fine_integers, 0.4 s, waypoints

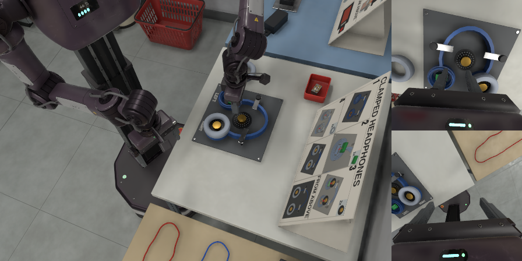R 367 -80 179, 0 0 -100, 0 -100 0, 110. L 351 228 61, 0 0 -100, 52 -85 0, 42. Base. Camera 877 -220 1070, -46 24 -85, 64 75 -14
36745,-8003,17947,31398,-1,-26,11000,35084,22762,6088,30224,8530,-57,4203,0,0,0

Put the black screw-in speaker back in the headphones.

36728,-8000,17900,31407,-2,-15,11000,37596,21875,6033,25205,18721,26,4203,51,-12,-4
